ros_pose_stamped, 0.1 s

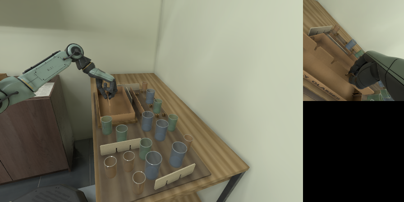R 461 -210 924, -10 -14 -98, 61 -79 5, 0, tips 20 47 148, 30 65 150, 9 66 149, -14 52 67. Base. Camera -159 -619 1331, 84 21 -50, 30 -95 10
pose: {position: {x: 0.4608, y: -0.2105, z: 0.9239}, orientation: {x: 0.944, y: 0.318, z: -0.072, w: 0.053}}
gripper: {position: 0.0000}
thumb: {thumb_x: 0.0195, thumb_y: 0.0471, thumb_z: 0.1482}
index: {index_x: 0.0304, index_y: 0.0650, index_z: 0.1503}
middle: {middle_x: 0.0087, middle_y: 0.0655, middle_z: 0.1492}
ring: {ring_x: -0.0141, ring_y: 0.0522, ring_z: 0.0670}
base: {forward: 0.0000, left: 0.0000, turn_left: 0.000}

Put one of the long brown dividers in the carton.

pose: {position: {x: 0.4610, y: -0.2106, z: 0.9171}, orientation: {x: 0.944, y: 0.318, z: -0.071, w: 0.053}}
thumb: {thumb_x: 0.0214, thumb_y: 0.0618, thumb_z: 0.1430}
index: {index_x: 0.0287, index_y: 0.0571, index_z: 0.1474}
middle: {middle_x: 0.0080, middle_y: 0.0606, middle_z: 0.1469}
ring: {ring_x: -0.0141, ring_y: 0.0522, ring_z: 0.0671}
base: {forward: 0.0001, left: 0.0000, turn_left: 0.000}
